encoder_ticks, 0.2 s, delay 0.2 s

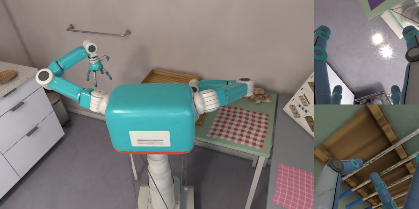R joints 56 60 -69 133 70 -87 3, 313 -222 39, -1 -1 -100, 17 99 -1, 20, tips 0 -17 123, 96 0 109, 0 16 123, -96 0 109. L joints 75 95 -39 125 -60 106 -35, 310 357 329, 0 0 -100, 0 -100 0, 126, tips 0 73 123, 73 0 123, 0 -73 123, -73 0 123. Torso joints 429. Base. Camera -897 -175 1095, 77 12 -62, 9 -99 -9
2689,2731,1260,3558,2848,1061,2083,20,0,-17,123,96,0,109,0,16,123,-96,0,109,2900,3133,1609,3468,1365,3259,1652,126,0,73,123,73,0,123,0,-73,123,-73,0,123,429,0,0,2048

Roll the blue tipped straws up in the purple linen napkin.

2678,2723,1250,3548,2829,1068,2079,20,0,-16,123,95,0,109,0,16,123,-96,0,109,2900,3133,1609,3468,1365,3260,1652,126,0,73,123,73,0,123,0,-73,123,-73,0,123,429,0,0,2048
